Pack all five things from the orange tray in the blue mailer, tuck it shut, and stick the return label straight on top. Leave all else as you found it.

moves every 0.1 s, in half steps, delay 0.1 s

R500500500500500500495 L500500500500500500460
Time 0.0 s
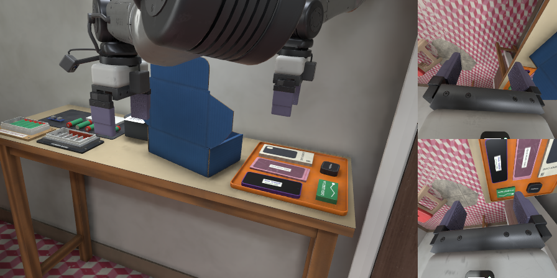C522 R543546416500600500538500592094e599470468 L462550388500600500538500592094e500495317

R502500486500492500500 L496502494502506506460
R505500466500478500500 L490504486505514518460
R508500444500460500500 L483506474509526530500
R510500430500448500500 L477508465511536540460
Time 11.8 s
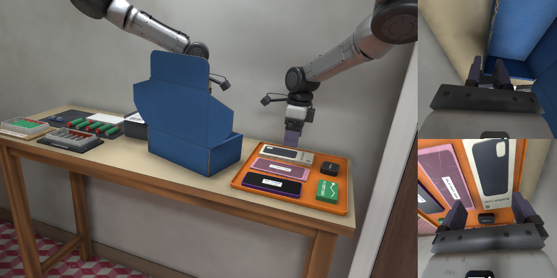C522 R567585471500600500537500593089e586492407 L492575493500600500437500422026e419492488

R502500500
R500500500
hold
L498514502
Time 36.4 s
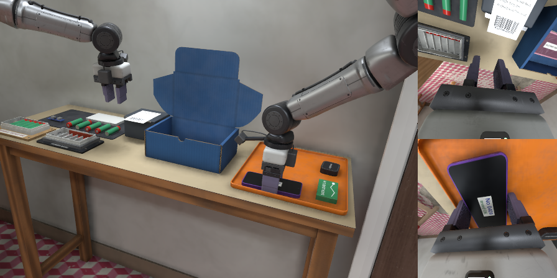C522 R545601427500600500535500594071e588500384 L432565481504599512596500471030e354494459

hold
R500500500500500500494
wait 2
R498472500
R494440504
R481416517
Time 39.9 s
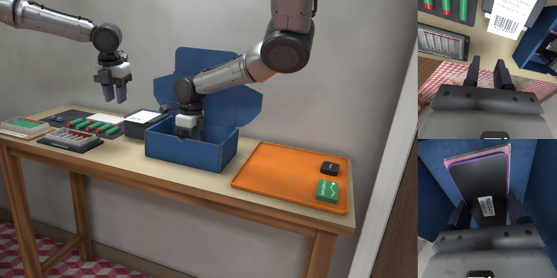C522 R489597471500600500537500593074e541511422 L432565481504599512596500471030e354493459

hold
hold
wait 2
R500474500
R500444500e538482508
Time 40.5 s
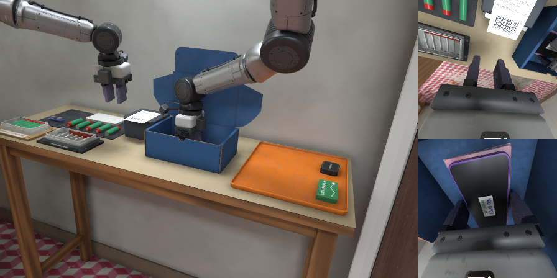C522 R489596471500600500537500593082e542511422 L432565481504599512596500471030e354493459

R504420500e550476512
R506410496500502500477e550476508
R517422485500510500500e554480494
R535444471500520500500
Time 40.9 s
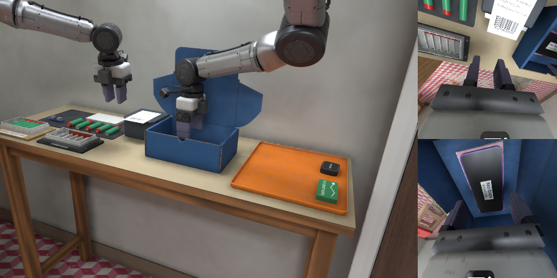C522 R489581471500600500538500593082e550507424 L432565481504599512596500471030e354494459

R558468454500532500500
R576484443498542500500
R587498440498546500500
R590506442500546500500
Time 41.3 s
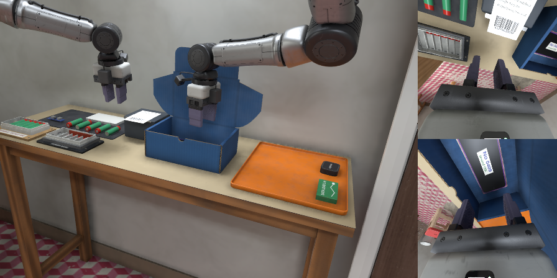C522 R503572461500600500561500580059e568506411 L432565481504599512596500471030e354493459

R592512444500544500500
R594514446500544500500
R594514448500544500500
R592514450500544500500e553478426
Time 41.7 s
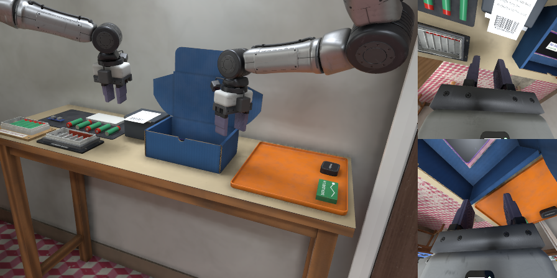C522 R520574450500600500581500559059e578505398 L432565481504599512596500471030e354493459

R594516450500544500500e551474428
R594516450500544500500e545472428
R594516450500546500500
R594516450500548500500
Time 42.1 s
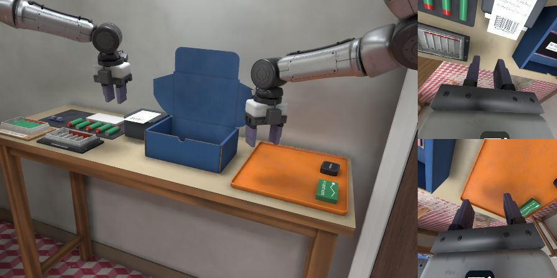C522 R540578439500600500596500529059e589500382 L432565481504599512596500471030e354494459

R594516450500548500500
R594516452500548500500
R596518452500550500500
R592518454500550500500
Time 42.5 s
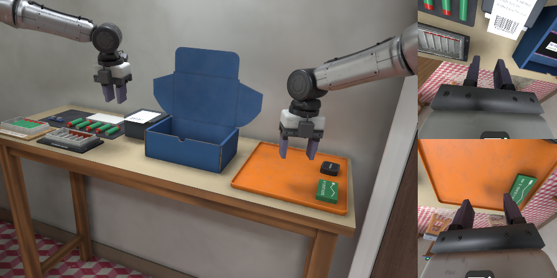C522 R561581429500600500600500493059e595493367 L432565481504599512596500471030e354493459

R576516461500542500500
R555512472500530500500
R529506487500516500500
hold
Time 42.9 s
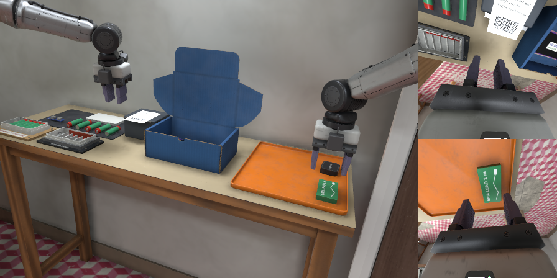C522 R577584420500600500593500463059e599488359 L432565481504599512596500471030e354493459

hold
hold
hold
R498526502
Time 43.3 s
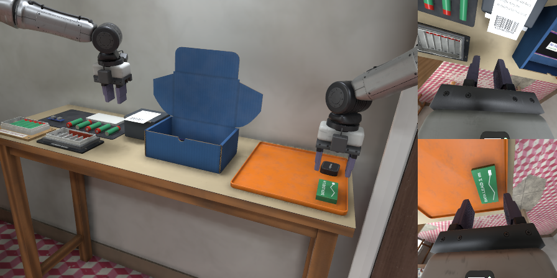C522 R578585420500600500592500461059e599488359 L432565481504599512596500471030e354493459

R498550502e483528519
R496556502e481530521
R500548502500498500500
R500542500
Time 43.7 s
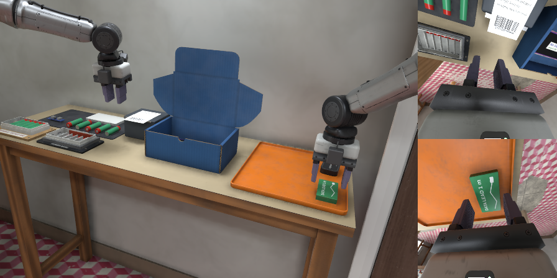C522 R578594421500600500592500461059e596493362 L432565481504599512596500471030e354493459

R500534500
R500520500
hold
hold
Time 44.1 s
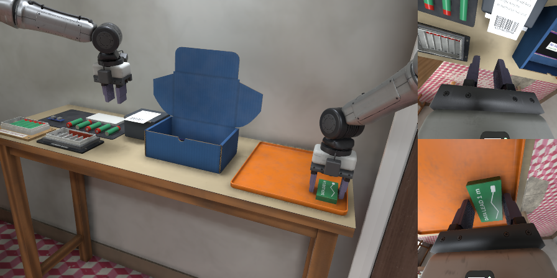C522 R578600421500600500593500462059e593497364 L432564481504599512596500471030e354493459

R502498500500500500485
hold
hold
R500500500
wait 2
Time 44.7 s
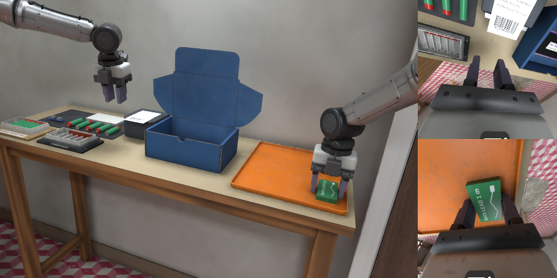C522 R578600420500600500593500462050e593497364 L432565481504599512596500471030e354493459

hold
hold
R498476500500500500495
R494452504
R479442513
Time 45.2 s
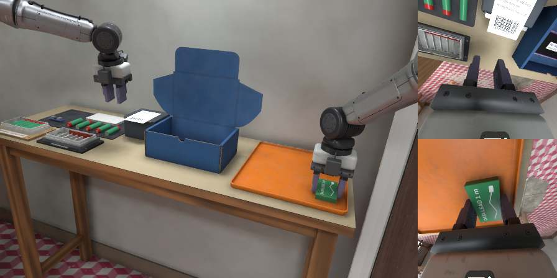C522 R577598420500600500593500462048e594496363 L432565481504599512596500471030e354493459

R461448522
R435458533
R420466545
R412470550
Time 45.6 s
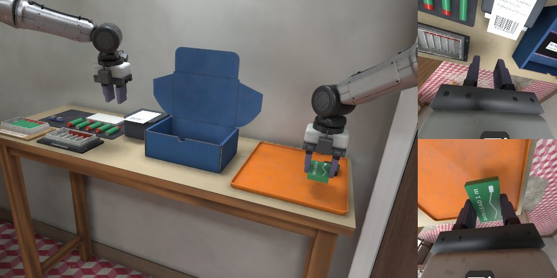C522 R570587425500600500592500462048e595494363 L432565481504599512596500471030e354493459

R412470550e476530545
R412472548
R412474548
R412476548500498500500
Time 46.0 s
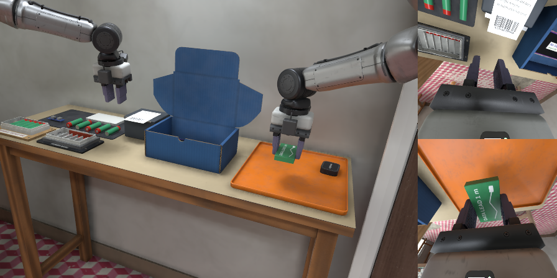C522 R551581435500600500592500462048e590500372 L432565481504599512596500471030e354494459

R410478550
R410480550
R410484550e445530562
R410488550e441526566
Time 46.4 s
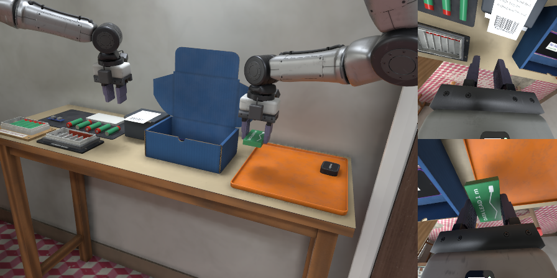C522 R529575447500600500593500463048e577510387 L432565481504599512596500471030e354494459

R410492550e435524563
R408496550e429524563
R408500550e425520561
R408502550e421516561
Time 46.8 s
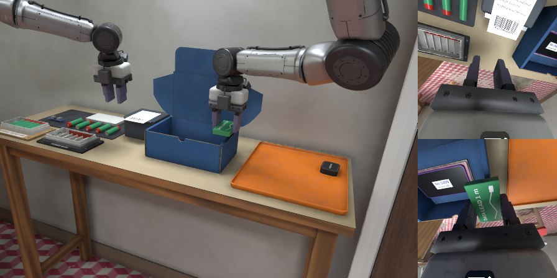C522 R510574458500600500593500463048e562515401 L432565481504599512596500471030e354493459

R410502552
R410504550
R414504548
R428502541
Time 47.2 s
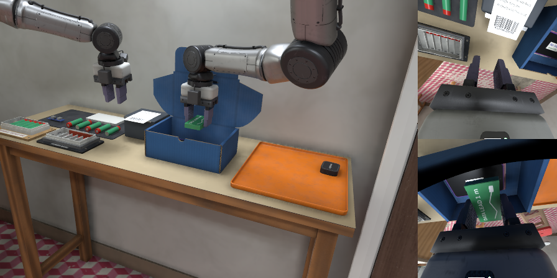C522 R492575468500600500593500463048e549516410 L432565481504599512596500471030e354493459

R449500530
R473502515
hold
R500500498
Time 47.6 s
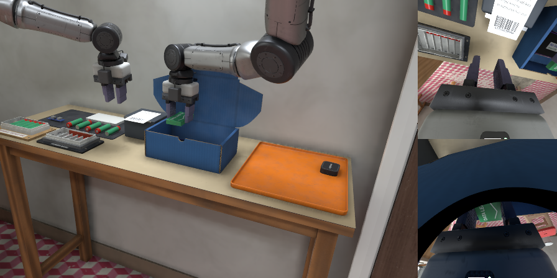C522 R481575475500600500593500463048e537516417 L432565481504599512596500471030e354493459

hold
R500502500
R500520500
R500540500
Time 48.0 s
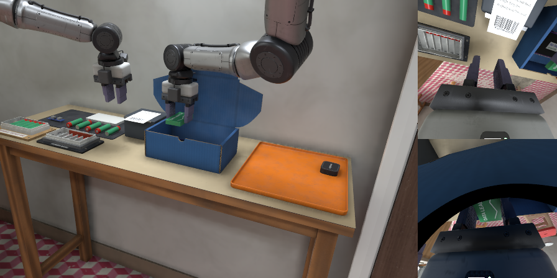C522 R481576475500600500593500463048e536516416 L432565481504599512596500471030e354493459

R500560498
R498566500e478504501
R498556500e480502503
R502538502
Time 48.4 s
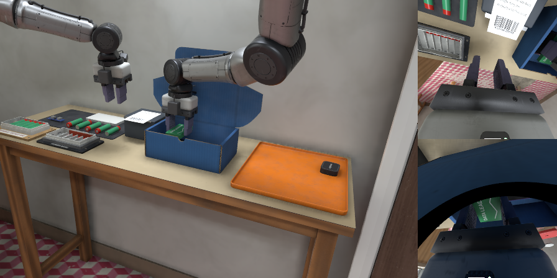C522 R480587474500600500593500463048e533517416 L432565481504599512596500471030e354494459

R500526500
R500522500500500500510
R500512500
hold
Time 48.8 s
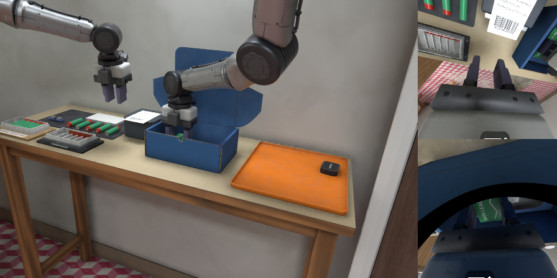C522 R480594475500600500593500463049e529517416 L432564481504599512596500471030e354494459

hold
hold
hold
R500474500
R500446500
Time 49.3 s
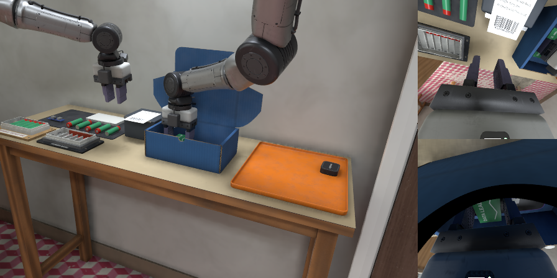C522 R480594474500600500593500463058e530517416 L432565481504599512596500471030e354494459

R504426500
R510418496
R527432487e552492494
R547456478500502500500
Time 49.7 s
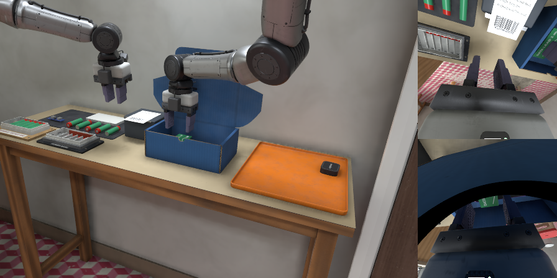C522 R481580474500600500593500463058e536517415 L432565481504599512596500471030e354494459

R572478465
R588490456498504500500
R596494454
R596496456500504500500
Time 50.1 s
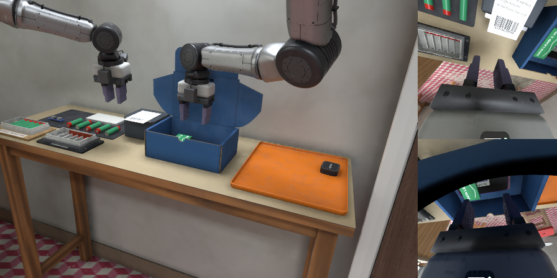C522 R495573467500600500592500461058e551516408 L432565481504599512596500471030e354493459

R596496456500504500500e582482445
R598498456
R600500462500504500500
R599504466
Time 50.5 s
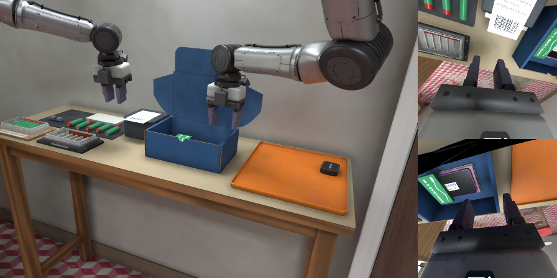C522 R516572458500600500591500459058e568513396 L432565481504599512596500471030e354493459

R601508472
R603510480500502498500
R605514488500504498500
R604518492e543466476
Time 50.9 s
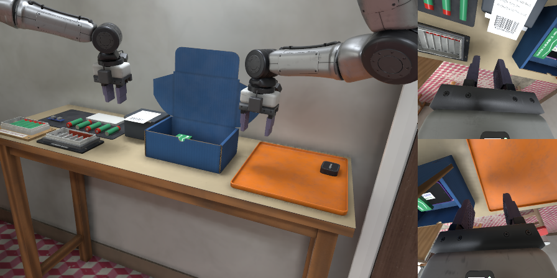C522 R540574451500600500590500457058e583505384 L432565481504599512596500471030e354493459

R604520496500502500500
R604520498500502500500
R602522500
R604522500500502500500
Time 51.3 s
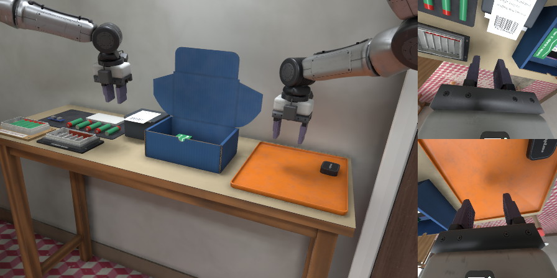C522 R563578451500600500590500455058e590499380 L432565481504599512596500471030e354494459

R604522502
R600520502500502500500
R580516501
R560512500
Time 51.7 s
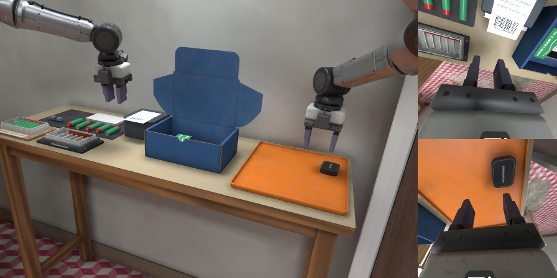C522 R585583451499600500589501454058e592497380 L432565481504599512596500471030e354494459

R532506499
R510502500
hold
hold
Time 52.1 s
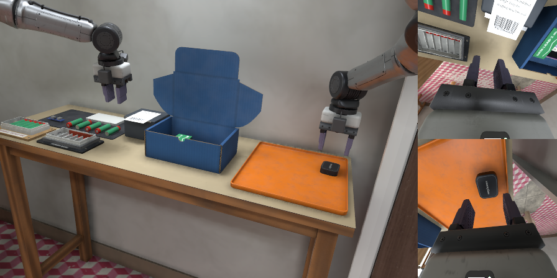C522 R591584451499600500589501454058e592496380 L432565481504599512596500471030e354494459

hold
R500518502500502500500
R500538502500504500500
R498546502500504500500
R500544502
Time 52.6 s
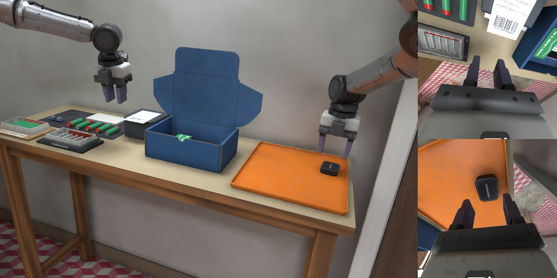C522 R591588451499600500588501453058e590498382 L432565481504599512596500471030e354494459

R500536502
R500530500
R500528498
R500526500
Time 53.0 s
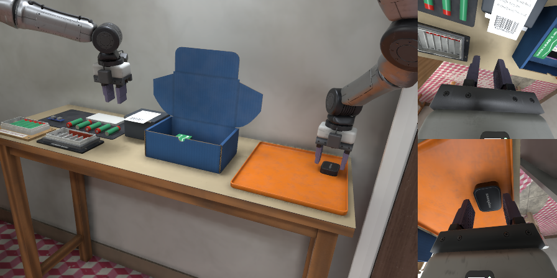C522 R591596452500600500588500452058e586502385 L432565481504599512596500471030e354494459

hold
R500504502
R502500500
R500500500500500500483
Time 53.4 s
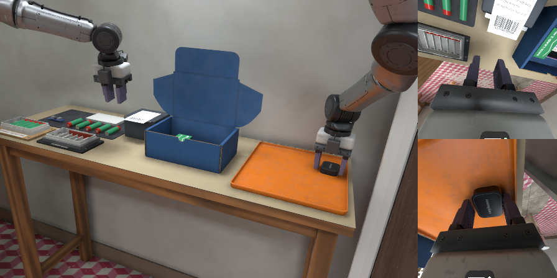C522 R590600452500600500588500452058e584504387 L432565481504599512596500471030e354494459

hold
hold
hold
hold
hold
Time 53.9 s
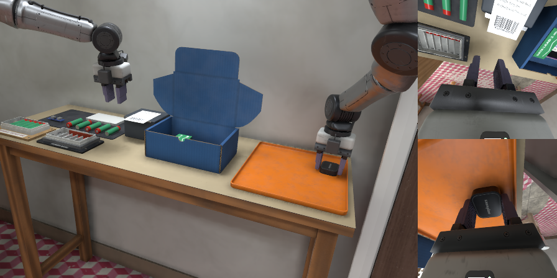C522 R591600452500600500588500452047e584504387 L432565481504599512596500471030e354494459

hold
hold
R498474500e518484491
R492448500500500500496e533472479
